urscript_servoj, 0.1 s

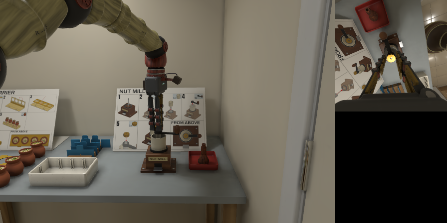R joints 3 34 16 58 0 71 -92, 766 -43 175, 1 0 -100, -100 1 -1, 33. Torso joints 115. Camera -50 -372 444, 91 32 -25, 33 -94 -2
servoj([0.0587, 0.5887, 0.2804, 1.0150, -0.0034, 1.2448, -1.6140])
rq_move(191)
set_torso([0.115])

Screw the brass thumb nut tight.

servoj([0.0584, 0.5899, 0.2797, 1.0137, -0.0032, 1.2466, -1.7272])
